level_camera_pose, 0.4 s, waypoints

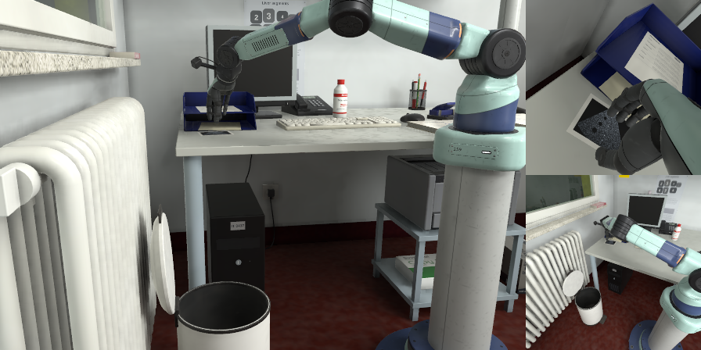R -157 173 1445, -9 100 1, -35 -4 94, 43, tips 15 18 124, 21 76 126, 4 76 126, -12 77 121, -28 78 109. Camera 960, 0 24 97, 100 0 0
R461543611491600501465496594043t500500500i500500500m500500500r500500500l500500500

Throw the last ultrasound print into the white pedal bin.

R460551618498600500471500596043i500499500
